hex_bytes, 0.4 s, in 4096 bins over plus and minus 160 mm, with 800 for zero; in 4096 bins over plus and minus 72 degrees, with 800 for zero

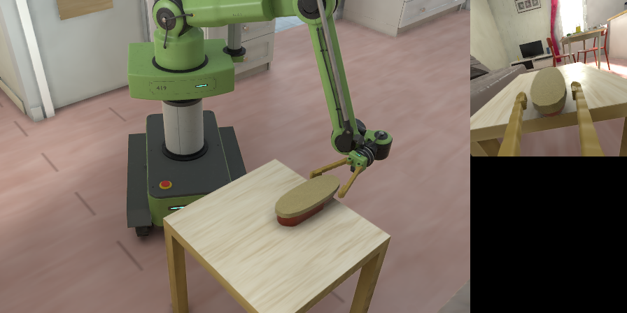R 290 890 1061, -75 11 -65, -65 0 76, 96. Camera 1384, 1 60 80, 100 -2 0

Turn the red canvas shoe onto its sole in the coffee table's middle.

7787FC8AE7F885D802000
